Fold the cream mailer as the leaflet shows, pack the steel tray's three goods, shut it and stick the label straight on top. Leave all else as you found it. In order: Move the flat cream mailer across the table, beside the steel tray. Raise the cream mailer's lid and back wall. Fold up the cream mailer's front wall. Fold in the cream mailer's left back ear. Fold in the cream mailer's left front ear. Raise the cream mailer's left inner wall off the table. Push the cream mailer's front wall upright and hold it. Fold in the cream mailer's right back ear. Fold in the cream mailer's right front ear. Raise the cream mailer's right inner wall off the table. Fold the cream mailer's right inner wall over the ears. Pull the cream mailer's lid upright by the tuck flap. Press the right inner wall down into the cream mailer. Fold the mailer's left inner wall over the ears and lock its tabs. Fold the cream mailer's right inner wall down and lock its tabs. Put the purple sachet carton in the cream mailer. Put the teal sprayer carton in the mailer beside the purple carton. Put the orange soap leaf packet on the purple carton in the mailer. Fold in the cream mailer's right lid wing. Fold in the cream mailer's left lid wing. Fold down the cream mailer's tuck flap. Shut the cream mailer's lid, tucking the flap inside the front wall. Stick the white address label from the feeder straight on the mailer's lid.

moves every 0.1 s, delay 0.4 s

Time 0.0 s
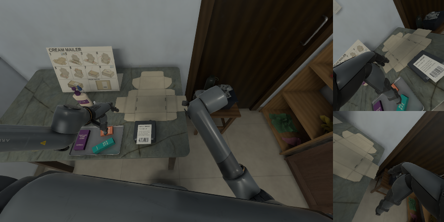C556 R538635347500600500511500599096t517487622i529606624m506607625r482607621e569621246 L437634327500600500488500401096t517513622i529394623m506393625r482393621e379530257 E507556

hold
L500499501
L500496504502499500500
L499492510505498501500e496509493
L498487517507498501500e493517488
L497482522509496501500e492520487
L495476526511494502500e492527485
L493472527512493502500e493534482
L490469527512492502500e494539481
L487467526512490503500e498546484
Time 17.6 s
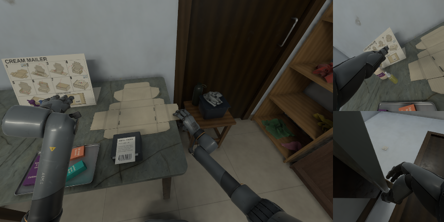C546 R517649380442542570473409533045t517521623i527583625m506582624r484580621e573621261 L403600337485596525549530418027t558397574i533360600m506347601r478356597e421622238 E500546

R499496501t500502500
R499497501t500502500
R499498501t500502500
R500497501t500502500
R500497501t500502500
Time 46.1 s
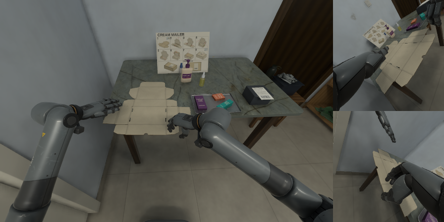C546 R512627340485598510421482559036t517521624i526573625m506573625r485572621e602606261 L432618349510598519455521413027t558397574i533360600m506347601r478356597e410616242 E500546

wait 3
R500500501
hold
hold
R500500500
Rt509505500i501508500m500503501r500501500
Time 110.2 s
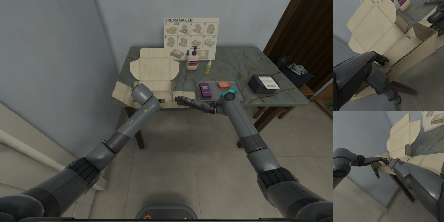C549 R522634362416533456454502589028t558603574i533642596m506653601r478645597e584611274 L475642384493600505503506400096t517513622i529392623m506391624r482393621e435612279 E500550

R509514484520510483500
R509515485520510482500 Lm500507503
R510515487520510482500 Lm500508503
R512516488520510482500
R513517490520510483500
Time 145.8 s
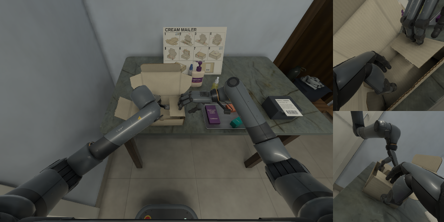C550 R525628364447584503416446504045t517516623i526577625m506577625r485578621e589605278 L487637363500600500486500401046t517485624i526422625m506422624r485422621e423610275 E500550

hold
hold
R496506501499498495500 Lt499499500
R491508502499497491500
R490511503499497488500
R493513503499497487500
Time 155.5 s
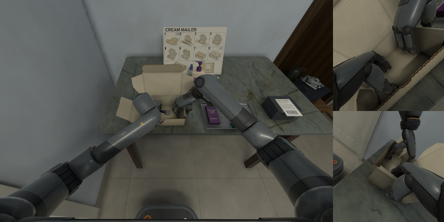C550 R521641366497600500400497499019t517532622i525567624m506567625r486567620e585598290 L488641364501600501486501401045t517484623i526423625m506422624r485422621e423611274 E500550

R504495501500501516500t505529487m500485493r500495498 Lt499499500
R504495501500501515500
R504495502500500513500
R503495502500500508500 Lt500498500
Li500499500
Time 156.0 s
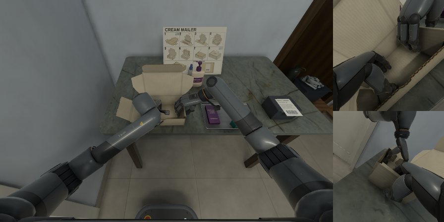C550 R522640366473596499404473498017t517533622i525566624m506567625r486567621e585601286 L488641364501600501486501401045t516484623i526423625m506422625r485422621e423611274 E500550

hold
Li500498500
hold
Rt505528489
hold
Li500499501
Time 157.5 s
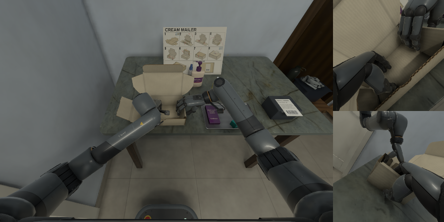C550 R522640366459591499409459498023t517530622i526569625m506569626r485570621e585602285 L488641364501600501486501401045t517483624i526422625m506422624r485422621e423611274 E500550

R491502500500500487500t500492501m500504499r500501500 Li500501500
R493502500500500489500t500497501i500499500r500498500
R495502500500500490500i500496500 Lt500501500
R495502501500500490500m500498500r500498500
R494502501500500490500t500501500m500497500
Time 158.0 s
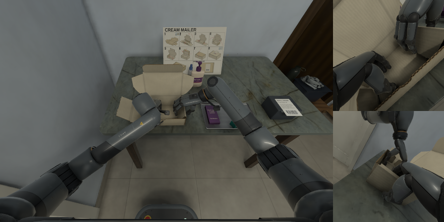C550 R520640367474597499403474499040t517521623i526577625m506577625r485578621e585600287 L488641364501600501486501401044t517483624i526422624m506422625r485422621e423611274 E500550

R493501501501500490500t501502500m500501500 Lt500501500
R495501501501500494500t501508499i500497500m500501500 Lm500499500
R498500501500500498500t501514498i500495499m500499500r500498499
R499501501t501519497i499493499m500496500r500497499 Lt499502500
Rt501518497
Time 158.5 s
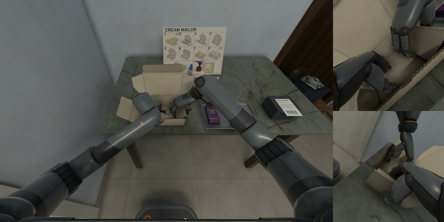C550 R518641366496600500400496499043t516516624i526575625m506576624r485576621e583597291 L488641364501600500486500401044t517483624i526423625m506423625r485422621e423611274 E500550

Rt501516498m500499500r500499500
Rt501513498i500496500m500501500
Rt501514498i500495500 Lt499502500
R499501501t502526494i499489498m500496499r500497500
R501501501t504539488i499482496m500492498r500495499 Lt499502500
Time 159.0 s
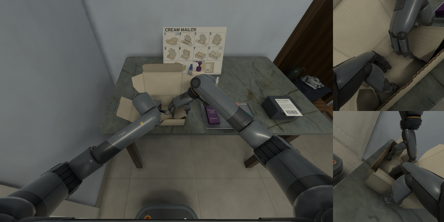C550 R518641366500600500400500499041t516517624i526573624m506575624r485574621e582597292 L487641364501600500486500401044t517484624i526423625m506423625r485422621e423611274 E500550

R502501501t504540486i498481495m500492498r500494499 Lt499502500i500499500
R502500501t505540485i498479494m500493498r500493499 Lt499502500
R502500501i498478494 Lt499502500
R502500501t505537486r501492498
R503500501i498480495 Lt499502499i500499500
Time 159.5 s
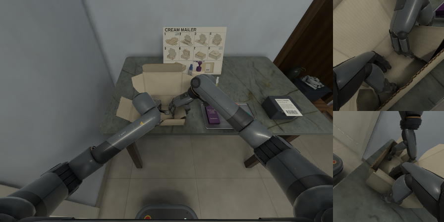C550 R518641366500600500400500499036t516520624i526572624m506571623r485574621e582597291 L487641364501600500486500401045t517484624i526423625m506422625r485422621e423611274 E500550

R504500501
R505499502
R505499502 Lt500501500
R506499502
R506499501 L498506499t501495500i500503500m500501500
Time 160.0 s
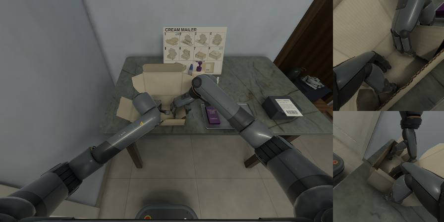C550 R520641366501600499400501499028t515524623i526571623m506567622r485574621e583597291 L488641364501600500486500401045t517484623i526423625m506422624r485422621e423611274 E500550

Lt501491500i500505500m500502500
Rt506533487m500496499r500492498 Lt501490500i500506500m500503500
hold
Lt500496500i500503500m500501500
Lt499500500i500501500m500499500
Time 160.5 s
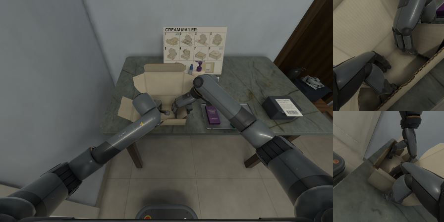C550 R521642366501600499400501499027t515525623i526571623m506567622r485573621e584597291 L488641364501600501486501401046t517485623i526422624m506422624r485422621e423611274 E500550

Lt500502500i500499500
Lt500503500m500498500
Li500498500
R500499501t505525492i499486497m500498499r500495499 Lt499504500
R500500501500500501500t502509498i500495499m500499499r500498500 Lt499504501
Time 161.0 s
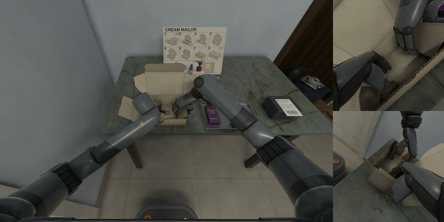C550 R522642366501600499400501499026t515526623i526571623m506566622r485572621e584597291 L488641364501600501486501401036t517478623i526426624m506425624r485422621e423611274 E500550

R500501501500500500500t500499500i500501500m500501500r500501500
Rt500499500r500501500
Rt500499500i500502501m500503501r500502500
R500501500t500499500i500502501r500502500 Lt500505501
R499501500t500498500i500504501m500504500r500503500
R497501500i500504501
R494502500500500501500t500499499m500502500r500502499
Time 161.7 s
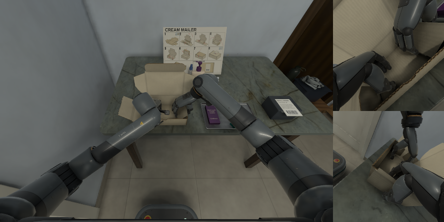C550 R522642366502600499400502498031t516522623i526572623m506567622r485574621e584596291 L488641364501600500486500401037t517478623i526425624m506423624r485422621e423611274 E500550

R493501500i500503500
R492501500500500501500r500499500
R492501500t501502500i500503501m500503502
R493500500t502509500i500498501m500502501r501493500
Rt502517499i499493500m500499500
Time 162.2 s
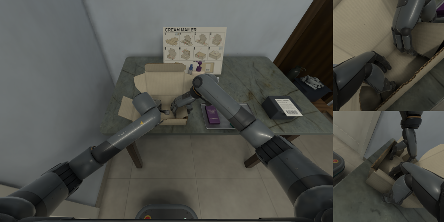C550 R520641366501600499400501498040t515517623i526575624m506571623r485578621e583597292 L487641364500600500486500401038t517478623i526425624m506423624r485422621e423611274 E500550

R496501500500500500500t502526497i499489499m500496499 Lt500504500
Rt502527495i499489498m500496499r500498500
Rt502524496i500493499m500498500
Rt502519497i500496499
Rt502515498i500499500m500502501
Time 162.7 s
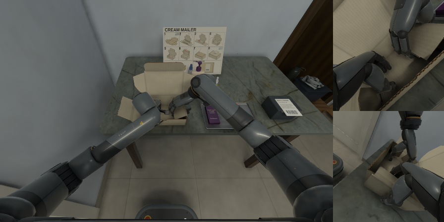C550 R518641366500600500400500499046t516512623i526576624m506573624r485573621e582597292 L487641364500600500486500401039t516480623i526425624m506423624r485422621e423611274 E500550

Rt502517498i500498500
R498500500t503529494i499491499m500498499r500496499
R499501500t505541488i499484497m500493498r500494499
R501501500t505541487i499483496
R502501500t505542486i499481495m500494498
R502500500m500497499r500493499
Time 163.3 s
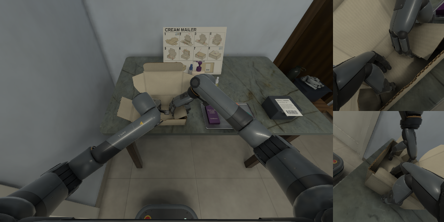C550 R518641366501600500400501499040t515515623i526573624m506570624r485574621e582597292 L487641364500600500486500401040t516481623i526425624m506423624r485422621e423611274 E500550

R503500500
R503500501t506539487
R504500501501500503500
R506500501
R506500501 L499506499
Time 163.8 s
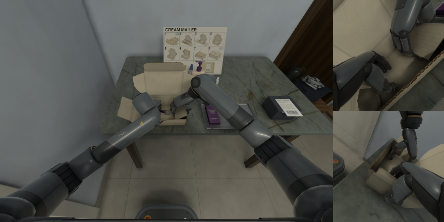C550 R519641366502600499400502499033t515519623i526571623m506564622r485573621e583597292 L488641364501600500486500401040t516481623i526425624m506423624r485422621e423611274 E500550

R506500501
R506500501
R505500501
hold
L497506499
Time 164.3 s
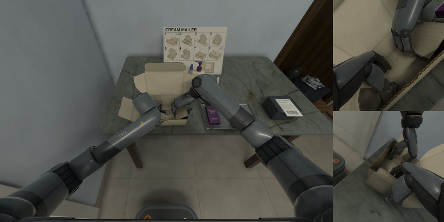C550 R521641366503600499400503499032t515520623i526571623m506564622r485573621e584597291 L488641364501600500486500401041t518481623i526424624m506423624r485422621e423611274 E500550

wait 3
R502499502t504529492i499487498r500494499 L498507499
R502499503t501510499i500495500m500499500r500498500 L498508499
R501499503t500499500i500501500m500501500r500501500 L498510499
R500498503t500499500m500502500 L498511499
R499496503501501506500t500500499i500501500m500502500r500502500
R499494502500501508500t500500499i500501500m500502500r500501500
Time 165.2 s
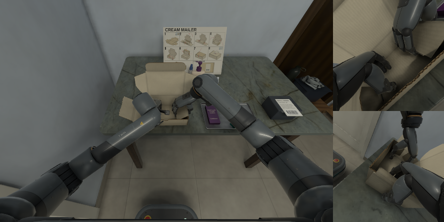C550 R521641366503600499400503499032t515519623i526571623m506564622r485573621e584596291 L488641364501600500486501401041t518481623i526424624m506423624r485422621e423611274 E500550

R500493502500500508500t500498500i500504501m500508501r500504500
R500492502500500507500t501494500i501512501m500516502r499509500
R499492501500500507500t501489500i502518501m500524502r499516499
R499493501500500507500t502484499i502523499m500521501r498519498
R498494500500500507500t501486499i501513499r499511499
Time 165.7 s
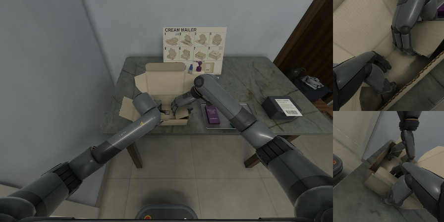C550 R520640367497600500400497499042t515513623i526576623m506567622r485578621e584597291 L488641364501600500486501401041t518482623i526424624m506423624r485422621e423611274 E500550

R498494500500500507500t501491499i500502500m500505500r500502500
R498494501499500506500t501496500i499494501r500497501
R498494501499500506500t501500500
R499494501500500506500t500502501e504500498
R500494500500500506500t500504501
